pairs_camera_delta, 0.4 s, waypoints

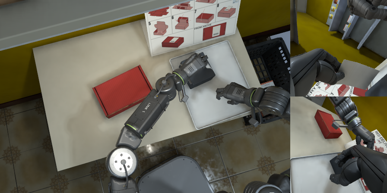R 302 11 892, 0 21 98, -85 -52 11, 26, tips 13 20 104, 20 59 105, 5 59 105, -8 34 56, -18 33 50. L 221 -140 911, 44 -46 77, -64 44 63, 0, tips 13 -34 103, 19 -43 105, 6 -42 105, -8 -35 48, -18 -34 44. Base. Camera 1052, 0 -21 -98

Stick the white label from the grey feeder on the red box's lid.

R: position x=+0 y=+0 z=+0 grip=+1 thumb thumb_x=+0 thumb_y=-1 thumb_z=+0 index index_x=+0 index_y=+0 index_z=+0 middle middle_x=+0 middle_y=+1 middle_z=+0 ring ring_x=+0 ring_y=+0 ring_z=+0 little little_x=+0 little_y=+0 little_z=+0 | L: position x=+3 y=-3 z=-6 rotation rx=+0.2 ry=+0.1 rz=-0.2 thumb thumb_x=+1 thumb_y=-12 thumb_z=-4 index index_x=-1 index_y=+7 index_z=-3 middle middle_x=-1 middle_y=+6 middle_z=-3 ring ring_x=+0 ring_y=-1 ring_z=-2 little little_x=+0 little_y=-1 little_z=-1 | base forward=+0 left=+0 turn_left=+0.0
